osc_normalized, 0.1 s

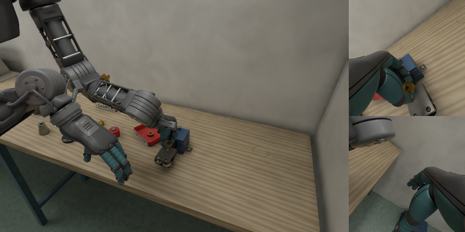R 459 -23 200, 0 0 -100, 100 0 0, 96, tips 15 -12 123, 21 106 124, 4 106 125, -13 107 122. L 505 219 93, 1 0 -100, 0 -100 0, 21, tips 15 -29 124, 23 -64 125, 6 -65 125, -10 -43 56. Base. Camera 763 -308 597, -34 76 -56, 92 40 -1

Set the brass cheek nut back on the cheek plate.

[0.000, 0.000, 0.000, 0.000, 0.000, 0.000, -1.00, 0.000, 0.000, 0.000, 0.000, 0.000, 0.000, 0.000, 0.000, 0.000, 0.000, 0.000, 0.000, 0.003, 0.001, -0.004, 0.000, 0.000, 0.000, 0.87, 0.000, 0.000, 0.000, 0.000, 0.000, 0.000, 0.000, 0.000, 0.000, 0.000, 0.000, 0.000, 0.000, 0.000, 0.000]
